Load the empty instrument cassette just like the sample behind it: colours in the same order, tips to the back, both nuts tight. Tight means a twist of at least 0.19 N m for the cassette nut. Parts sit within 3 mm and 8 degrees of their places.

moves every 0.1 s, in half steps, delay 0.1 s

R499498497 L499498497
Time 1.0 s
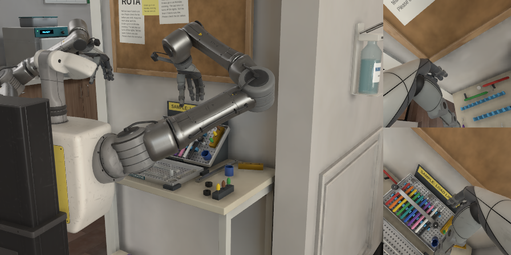C515 R498575630500600500543500590104t509490633i525612635m507613635r489613631e549553552 L407565703500600500457500410104t509510633i525388635m506387635r489387631e324564659

hold
R501500498
Re502500501 Le501498503
Re504496501 L501500498e499496502
Le497492501
Re504492501 Le497494501
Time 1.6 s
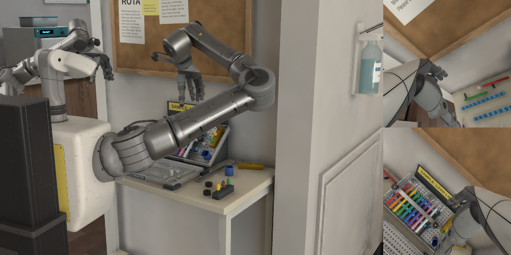C515 R498575630500600500543500590104t509490633i525612635m507613635r489613631e549552552 L407566703500600500457500410104t509510633i525388635m506387635r489387631e323563659

Re504490501 Le497494503
Re504488501 Le495492502
R499500497e504488499 Le494488500
Re506486500 Le494488500
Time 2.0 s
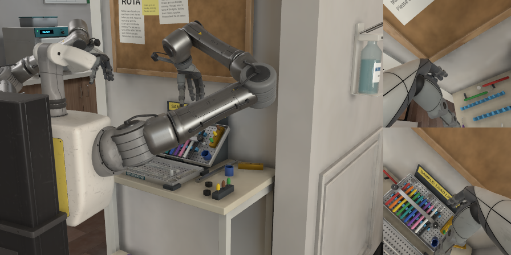C515 R498575630500600500543500590104t509490633i525612635m507613635r489613631e550550551 L407566703500600500457500410104t509510633i525388635m506387635r489387631e322561659

Re506484500 Le493486502
Re506482500 Le491484501
Re506482500 Le491484501
Re506482500 Le491482501
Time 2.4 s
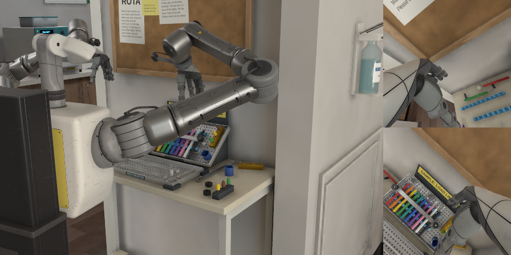C515 R498575630500600500543500590104t509490633i525612635m507613635r489613631e551546551 L407566703500600500457500410104t509510633i525388635m506387635r489387631e320557658

Re506480502 Le491482501
Re506480502 L499500497e491482501
Re506480502 Le492480499
Re506482502 Le494480500
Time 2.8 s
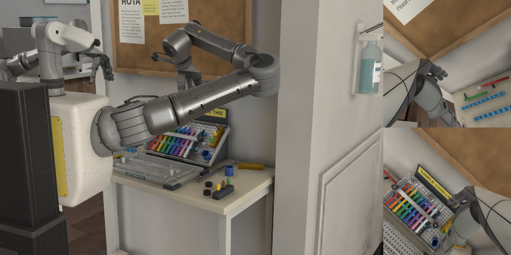C515 R498575630500600500543500590104t509490633i525612635m507613635r489613631e552541551 L407566703500600500457500410104t509510633i525388635m507387635r489387631e317553658

Re506480502 Le494482500
Re506478502 Le494480500
Re506480502 Le494480500
Re506480502 Le496482501
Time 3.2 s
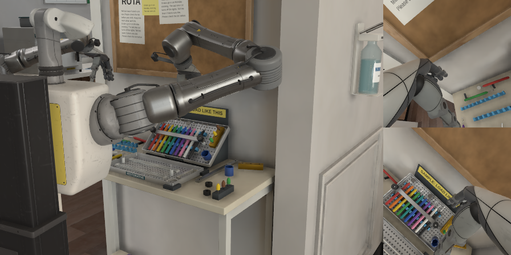C515 R498575630500600500543500590104t509490633i525612635m507613635r489613631e553536551 L407566703500600500457500410104t509510633i525388635m506387635r489387631e315548658

Re506480502 Le496480501
Re505478504 Le496480501
Re505478504 Le496478501
Re503478503 Le496478501
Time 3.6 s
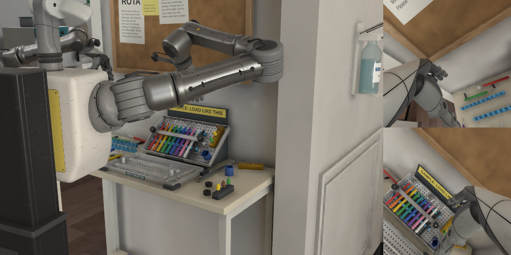C515 R498575630500600500543500590104t509490633i525612635m507613635r489613631e554532551 L407566703500600500457500410104t509510633i525388635m506387635r489387631e313544657

Re503480503 Le496480499
Re503482503 Le497482501
Re503482503 Le497482501
Re503482503 Le498482499
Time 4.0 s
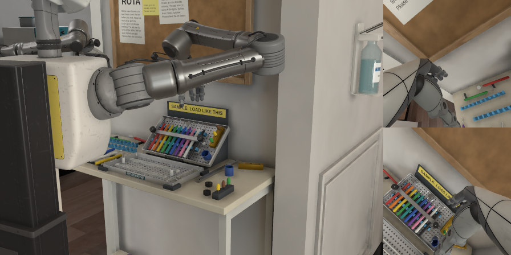C515 R498575630500600500543500590104t509490633i525612635m507613635r489613631e555527551 L407566703500600500457500410104t509510633i525388635m506387635r489387631e312539657

Re502484505 Le500484500
Re502482505 Le500482500
Re502480505 Le500480500
Re502480505 L499498496e500478500
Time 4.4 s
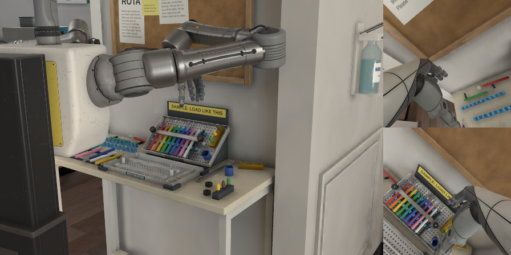C515 R498575630500600500543500590104t509490633i525612635m507613635r489613631e555523552 L407566703500600500457500410104t509510633i525388635m506387635r489387631e311535656

Re501480504 Le501480498
Re501484504 Le500482500
Re501488503 Le502486501
Re501488503 Le502488501
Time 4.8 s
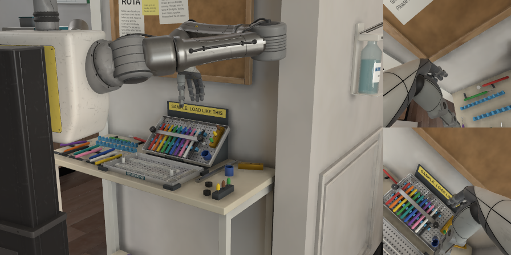C515 R498575630500600500543500590104t509490633i525612635m507613635r489613631e556518552 L407566703500600500457500410104t509510633i525388635m506387635r489387631e310529656

Re501490503 Le504492501
R499496497e501492504 L501496498e502492501
Re499494504 Le506492502
Re499496502 Le504494501
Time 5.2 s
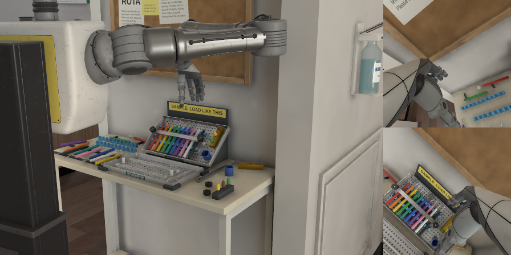C515 R498575630500600500543500590104t509490633i525612635m507613635r489613631e556516553 L407566703500600500457500410104t509510633i525388635m506387635r489387631e310528656

Re499496502 L499496497e504498501
Le504498501
hold
hold
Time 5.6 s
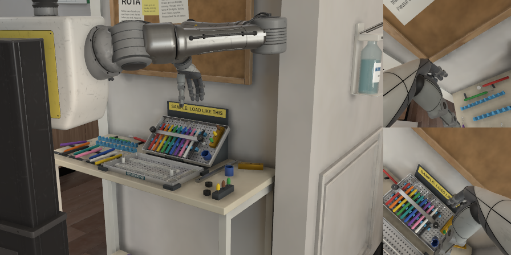C515 R498575630500600500543500590104t509490633i525612635m507613635r489613631e556515553 L407566703500600500457500410104t509510633i525388635m506387635r489387631e310526655

hold
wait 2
L494498498 B500500498
L486498497500498500500 B500501495
L480498497500496500500 B499502491
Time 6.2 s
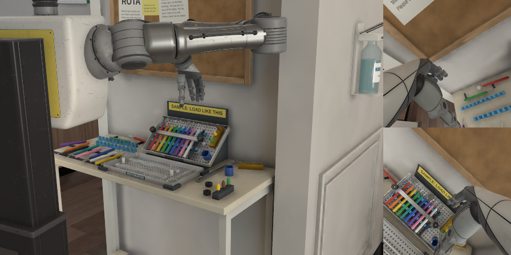C515 R499575630500600500544500590104t509490633i525612635m507613635r489613631e556515553 L407566703500600500457500410104t509510633i525388635m506387635r489387631e309526655

L473496497500494500500 B499502487
L467496497500494500500 B499503484
L463496498500492500500 B499504482
L458498498500492500500 B498504479
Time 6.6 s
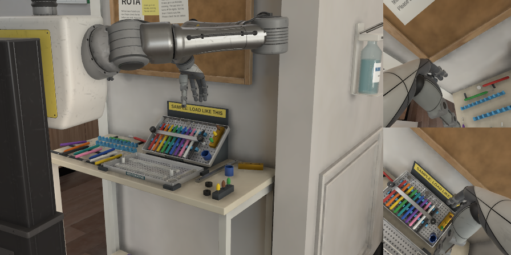C515 R501575626500600500547500588104t509490633i525612635m507613635r489613631e556514547 L407565703500600500457500410104t509510633i525388635m507387635r489387631e309525656

L454498499500492500500 B498504478
L455498497500492500500 B498504477
L455498497500490500500 B498504477
L456498497500490500500 B498504478
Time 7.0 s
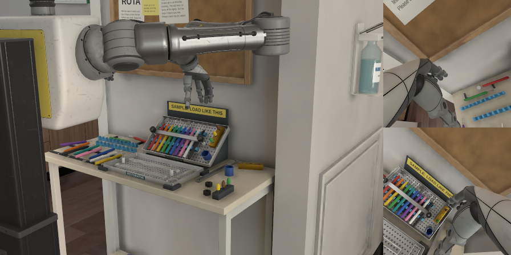C515 R505575619500600500553500585104t509490633i525612635m507613635r489613631e555515538 L407566703500600500456500410104t509510633i525388635m507387635r489387631e308522658

L456498497500492500500 B499504479
L460498499499494502500 B499503480
L465498498499494502500 B499503483
L473496497500494500500 B499503486
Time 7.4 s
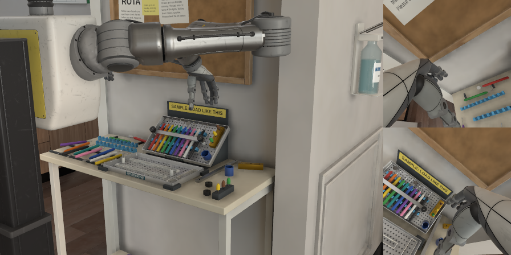C515 R509575613500600500558500582104t509490633i525612635m507613635r489613631e553515529 L407566703500600500456500410104t509510633i525388635m506387635r489387631e308519659

L480498497 B499502489
L486498497500498500500 B499501492
L492498497
hold
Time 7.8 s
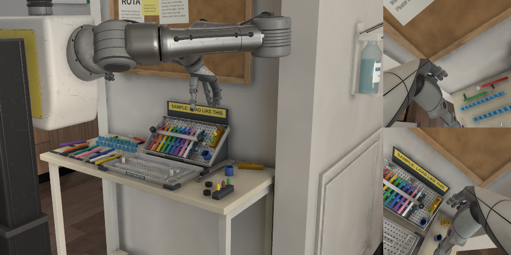C515 R511575610500600500560500580104t509490633i525612635m507613635r489613631e552515523 L407566703500600500456500410104t509510633i525388635m507387635r489387631e308516660

hold
hold
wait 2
Ri499500500m500496500
Ri497500500m499475496r499483501
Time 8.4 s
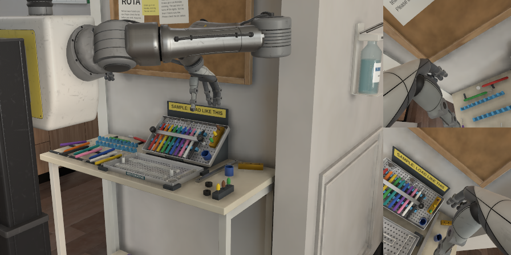C515 R511575610500600500560500580104t509490633i525612635m507613635r489613631e552515523 L407566703500600500456500410104t509510633i525388635m506387635r489387631e308516660

Ri494500500m499446477r499454491
Ri493500499m500444458r500434460
Rm501466454r501452443
Rm501488473r502480453
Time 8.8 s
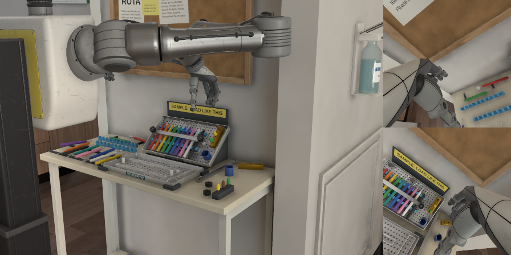C515 R511575610500600500560500580079t509490633i519612635m505560612r488563619e552515523 L407566703500600500456500410104t509510633i525388635m507387635r489387631e308516660

Rm501497490
Rm500498494r501500494
Rr500500498
Lm500501500
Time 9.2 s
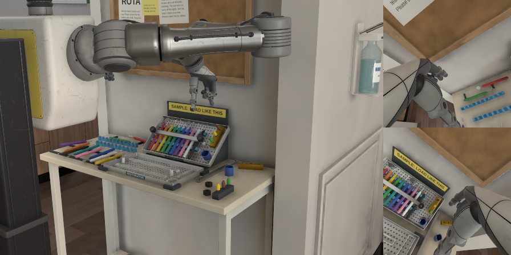C515 R511575610500600500560500580074t509490633i517612634m507547584r490543572e552515523 L407566703500600500456500410104t509510633i525388635m506387635r489387631e308516660

Li497500500m499516499r500509501
Li494500500m498543486r499540495
Li493500500m500558462r500566467
Li495500500m501545450r500555446
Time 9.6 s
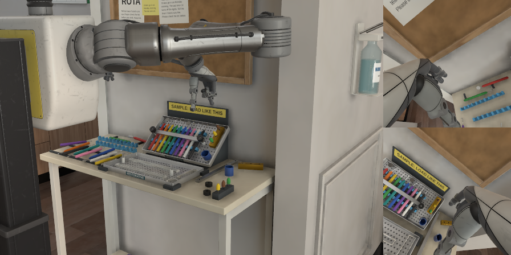C515 R511575610500600500560500580073t509490633i517612634m506547580r489544571e552515523 L407566703500600500456500410096t509510633i522388635m505408633r488402632e308516660

Li497500500m502521462r502526452
Lr501505475
Lm500501494r501500491
Lr500500495
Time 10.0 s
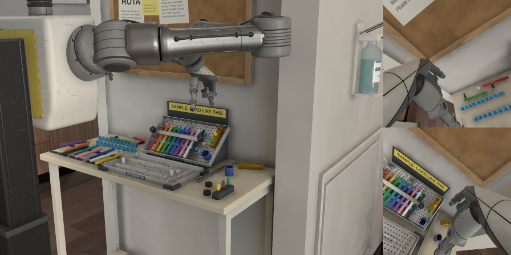C515 R511575610500600500560500580073t509490633i517612634m506547580r489544571e552515523 L407566703500600500456500410073t509510633i517388634m506453582r489457577e308516660

hold
hold
hold
R502498488500504500500t500503501i499493502 L506498489500502500500t501497501i500502501
R505498474500508500500t501507501i499490502 L516496478503506499500t501493501i500505501
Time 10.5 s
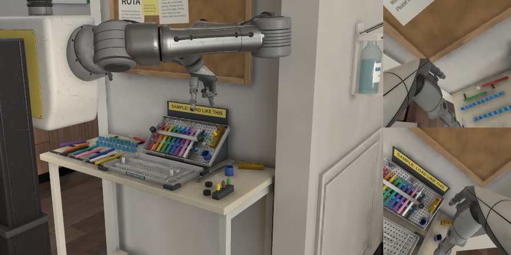C515 R511575610500600500560500580073t509490633i517612634m506547580r489544571e552515523 L407566703500600500456500410073t509510633i516389635m506453580r489457572e308516660

R510496446500522500500t502510501i500488501 L535496455505512498500t502490501i500508501
R516494425500538500500t502510500i500489500 L552500436505516498500t502490500i500509500
R515494427500558500500t501509500i500490500 L555520433505516498500t502491500i500510500
R512496447500574500500t502509500i500490500 L545546444505514498500t502491500i500510500
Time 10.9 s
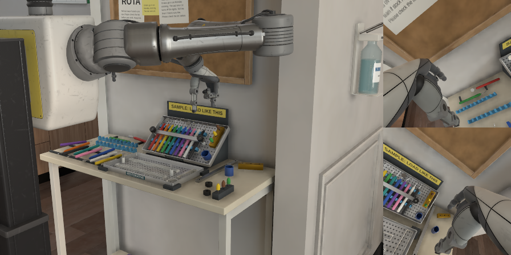C515 R513574599500600500575500566054t511502634i516597636m506547580r489544571e553513518 L415566693502600503448503415056t511498634i517400636m506453580r489457572e312521663

R505498474498586499500t501510500i500490500e492500578 L526586467t502490500i500510500
R498500493496592499500t501509500i500490500e483472604 L510616489501504498500t502490500i500510500
R496500501496592499500t501509500i500489500e473452607 L501632498t502490500i500510500
R496498499496594499500t501509500i500489500e470442593 L496636499t502491500i500510500
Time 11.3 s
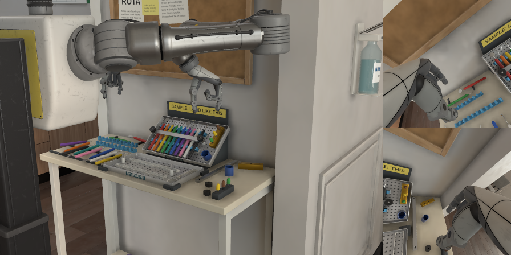C515 R515574594499600501598501520038t512512634i516586636m506547580r489544571e551512530 L421581688503600504444505417040t512488634i517411636m506453580r489457572e315532664

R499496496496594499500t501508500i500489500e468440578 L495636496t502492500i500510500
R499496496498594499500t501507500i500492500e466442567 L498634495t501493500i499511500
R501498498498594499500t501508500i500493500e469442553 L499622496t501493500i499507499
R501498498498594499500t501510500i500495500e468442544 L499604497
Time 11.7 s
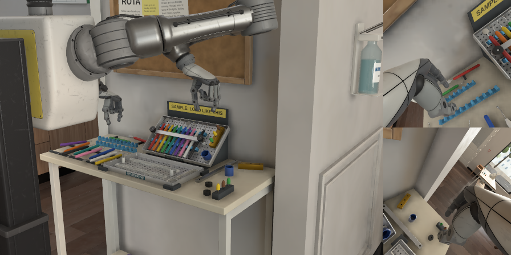C515 R514574594500600501589501455022t514522634i516573636m507547580r489544571e545500545 L420610688503600504444505418023t514477634i516424636m506453580r489457572e315550660

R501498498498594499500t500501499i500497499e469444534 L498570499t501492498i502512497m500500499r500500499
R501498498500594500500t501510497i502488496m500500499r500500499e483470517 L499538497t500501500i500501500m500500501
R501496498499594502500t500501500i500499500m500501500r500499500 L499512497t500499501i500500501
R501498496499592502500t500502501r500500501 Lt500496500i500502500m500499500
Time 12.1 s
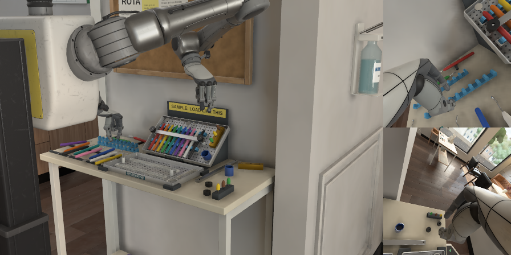C515 R514574594501600500542500409011t515529633i517566635m507547580r489544571e540490551 L420626688503600504444505418011t515470633i517433634m506453579r489457571e317560656

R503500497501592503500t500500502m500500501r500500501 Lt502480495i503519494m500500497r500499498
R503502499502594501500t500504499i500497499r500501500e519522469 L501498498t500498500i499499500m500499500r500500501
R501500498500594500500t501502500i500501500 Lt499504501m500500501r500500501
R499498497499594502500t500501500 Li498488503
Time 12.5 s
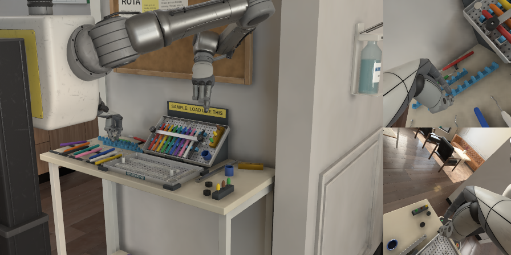C515 R514574594501600500477500403008t516532634i517566635m507547581r489543572e543494547 L420626688503600504444505418000t517460632i518441632m507453578r489456570e317560656

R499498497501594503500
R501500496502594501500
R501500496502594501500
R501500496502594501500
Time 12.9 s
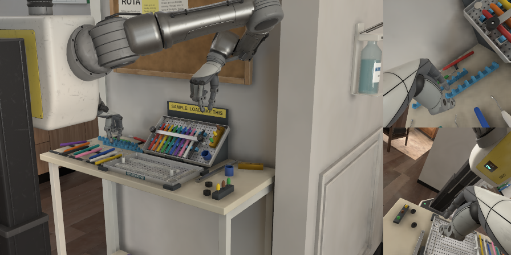C515 R514574594501600499422500437008t516533634i517567635m507547581r489544571e548497535 L420626688503600504444505418011t515469634i517430635m507453580r489457571e317560656

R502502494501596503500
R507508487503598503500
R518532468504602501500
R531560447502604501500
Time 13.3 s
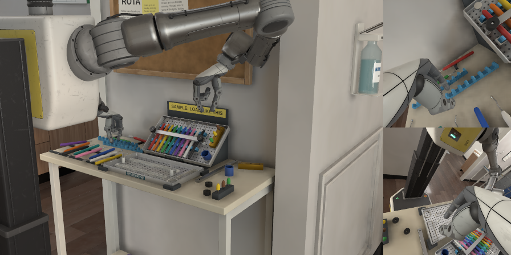C515 R515575593500600499400500500008t516533634i517567636m507547581r489544571e551498518 L420626688503600504444505418012t515469634i517430635m507453580r489457571e317560656

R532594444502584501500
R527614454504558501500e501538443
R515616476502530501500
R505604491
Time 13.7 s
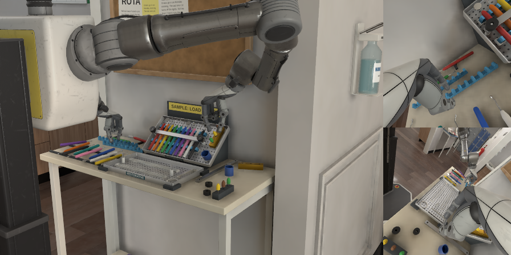C515 R521592583500600499417500555008t516533634i517567636m507547581r489544571e551502498 L420626687503600504444505417012t515469634i517430635m507453580r489457571e317560656

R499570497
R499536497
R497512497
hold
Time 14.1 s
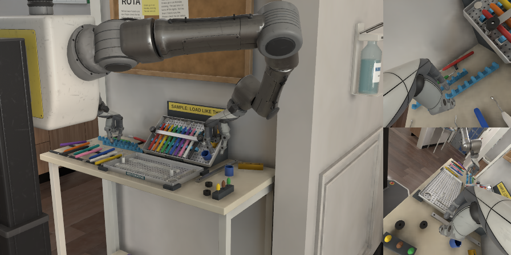C515 R522608583499600499419500559008t516533634i517567636m507547581r489544571e552510500 L421626688503600504444505418012t515469634i517430635m507453580r489457571e317560656

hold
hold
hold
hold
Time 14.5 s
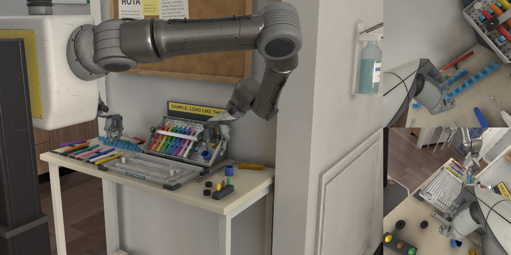C515 R521608582499600500419500559008t516533634i517567636m507547581r489544571e552510500 L420626688503600504444505418012t515469634i517430635m507453580r489457571e317560656

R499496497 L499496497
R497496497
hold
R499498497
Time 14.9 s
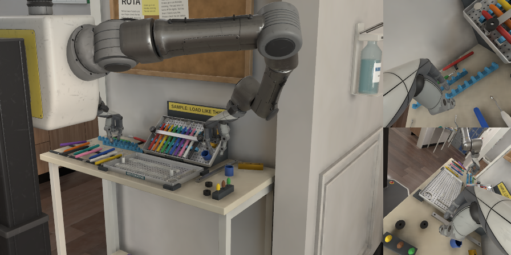C515 R521608582500600500419500559008t516533634i517567636m507547581r489544571e552510500 L420626688503600504444505418012t515469634i517430635m507453580r489457571e317560656

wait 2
L505496498
L511494498
L525494500
L534496501
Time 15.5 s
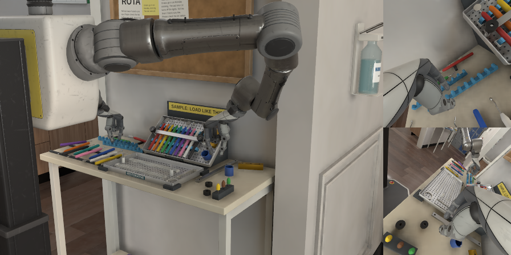C515 R521608582500600500419500559008t516533634i517567636m507547581r489544571e552510500 L422625688503600504444505418012t515469634i517430635m507453580r489457571e318561656

L532500500
L519504500
L507506498
hold
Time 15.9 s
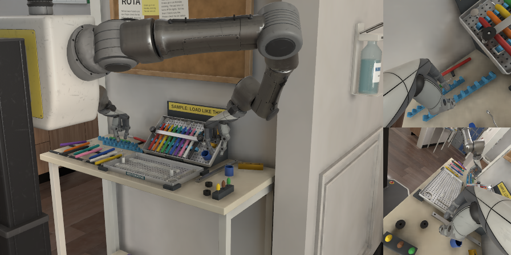C515 R522608582499600500419500559008t516533634i517567636m507547581r489544571e552510500 L428626688503600504444505417012t515469634i517430635m507453580r489457571e323563658

hold
hold
L498506499
L498516499500498500500
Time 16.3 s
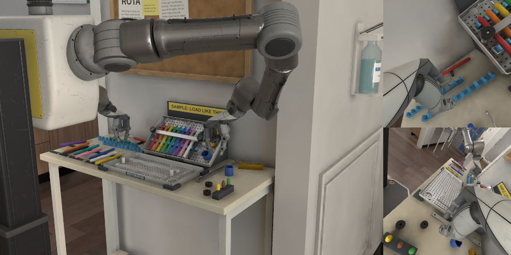C515 R521608582500600500419500559008t516533634i517567636m507547581r489544571e552510500 L428626688503600504444505417012t515469634i517430635m507453580r489457571e324564658

L498524499
L498526499e509512499
L499522497
L501514498
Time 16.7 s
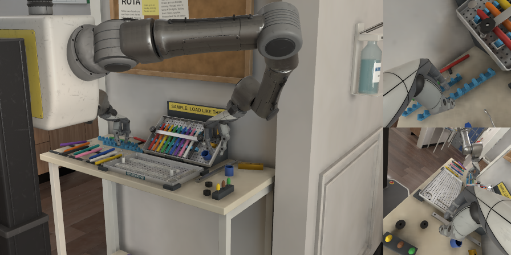C515 R521608582500600500419500559008t516533634i517567636m507547581r489544571e552510500 L428631688503600504444505417012t515469634i517430635m507453580r489457571e324566657

hold
L498500499
hold
hold
Lt500499500i499501500
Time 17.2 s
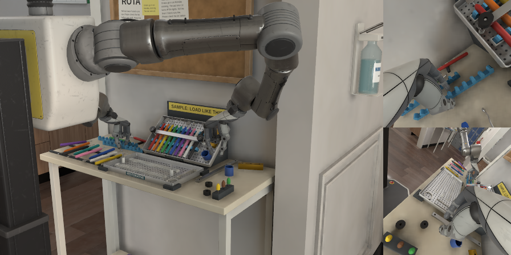C515 R521608582500600500419500559008t516533634i517567636m507547581r489544571e552510500 L428633688503600504444505417011t515469634i516430635m507453580r489457571e325567657

Lt501495500i500504500
hold
Li501504500
Lt500496500i500504500
Li500504500
